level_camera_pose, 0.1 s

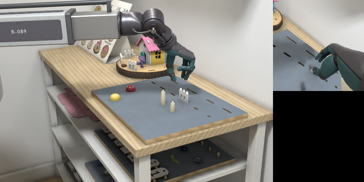R 133 410 1194, -2 100 5, 90 0 44, 26, tips 15 28 122, 24 68 123, 6 68 123, -8 31 78, -18 32 70. Base. Camera 505, -1 36 93, 100 3 0
R533603549498600505590500544026t500500500i500500500m500500500r500500500l500500500 B500500500

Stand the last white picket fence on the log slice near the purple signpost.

R536607542500600500590500544026l500500501
